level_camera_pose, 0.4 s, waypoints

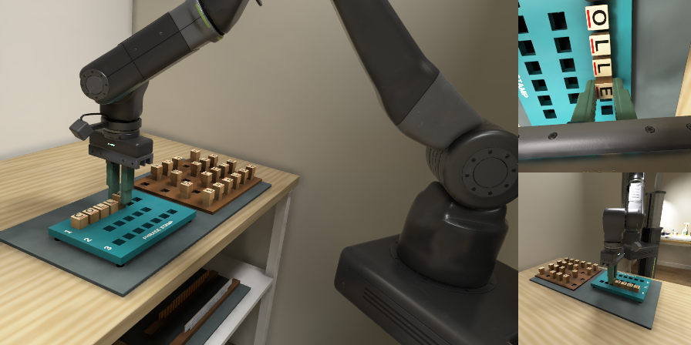R -221 346 735, 0 100 1, -91 0 41, 19. Base. Camera 403, 5 34 94, 99 -13 0
R445587434500600501409500541019 B500500500

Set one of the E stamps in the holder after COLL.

R445591434500600500409500541000
